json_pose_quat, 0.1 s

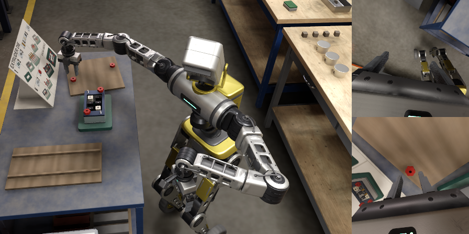R 259 -745 74, 0 0 -100, -59 81 0, 42. L 360 241 182, 1 0 -100, -32 -95 -1, 110. Base. Camera 909 744 1320, -49 -51 -71, -76 65 6
{"right": {"position": [0.259, -0.745, 0.074], "rotation": [0.000, -0.309, 0.951, 0.001], "gripper": 0.042}, "left": {"position": [0.360, 0.241, 0.182], "rotation": [0.003, -0.987, 0.162, -0.003], "gripper": 0.110}, "base": [0.000, 0.000, 0.000]}

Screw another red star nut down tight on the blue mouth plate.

{"right": {"position": [0.259, -0.745, 0.069]}}
